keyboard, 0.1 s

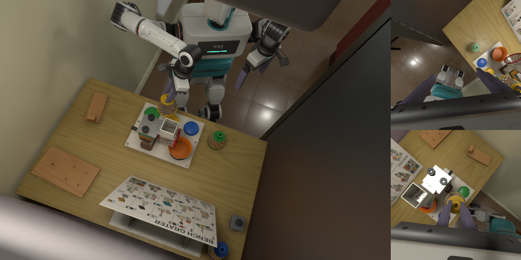R 4 913 554, -26 97 -5, -19 0 98, 25. L 331 812 608, 0 100 0, -77 0 -64, 128. Base. Camera 1171, 12 91 40, 99 -13 0

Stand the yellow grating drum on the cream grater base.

R> d5 f22 w1 x10
